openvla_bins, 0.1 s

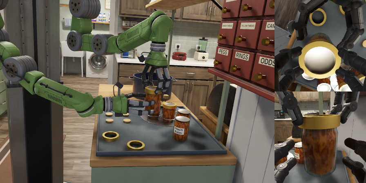R 43 47 947, 96 -2 28, 27 27 -92, 84, tips 18 -51 147, 18 49 146, -18 48 146, -18 -52 147. L 69 -15 939, -7 96 27, -58 -26 77, 56, tips 19 35 146, 18 -37 146, -18 -35 146, -18 34 146. Base. Camera 485, 7 -96 -27

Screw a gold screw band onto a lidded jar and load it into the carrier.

130 128 129 128 128 128 157 128 129 128 128 126 128 128 126 128 128 129 128 128 128 128 128 128 128 84 128 128 128 128 128 128 128 128 128 128 128 128 128 128 128
